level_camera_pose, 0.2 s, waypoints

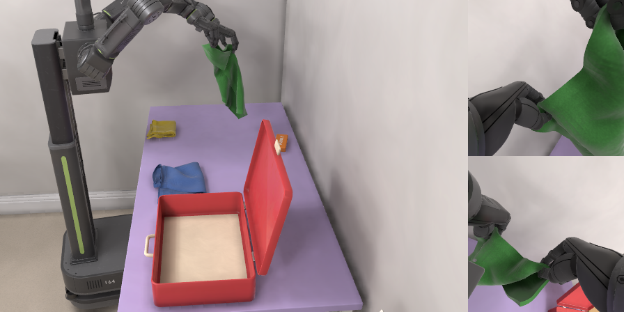R -79 596 1899, 19 98 -4, 95 -20 -25, 0, tips 12 35 105, 19 45 106, 2 42 107, -11 38 102, -23 39 92. L -10 661 2015, 26 96 -8, -92 27 28, 0, tips 10 -38 102, 18 -50 107, 2 -46 105, -10 -40 103, -23 -41 92. Base. Camera 1097, 0 51 86, 100 0 0
R480649725519598496595480475000t500500500i500500500m500500500r500500500l500500500 L498665754526596492408527528000t500500500i500500500m500500500r500500500l500500500 B500500500

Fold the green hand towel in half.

R480648726516598493592483464000t505533481i497481491m503487493 L502667753525596492408526531000t506476486i498522490m501508495l500499500
